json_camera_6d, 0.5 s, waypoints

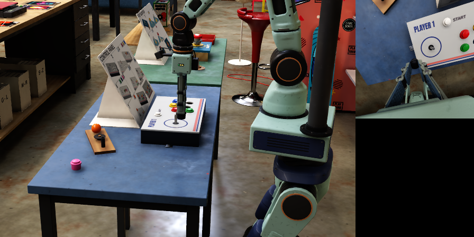R 13 -41 1717, -2 94 35, 12 -34 93, 23. Base. Camera 1579, 2 -93 -36
{"arm": {"position": [0.013, -0.041, 1.717], "rotation": [-0.993, -0.061, 0.102, 0.117, -0.342, 0.932], "gripper": 0.023}, "base": [0.000, 0.000, 0.000]}

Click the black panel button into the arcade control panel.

{"arm": {"position": [0.031, -0.113, 1.898], "rotation": [-0.993, -0.062, 0.102, 0.117, -0.350, 0.929], "gripper": 0.000}, "base": [0.000, 0.000, 0.000]}
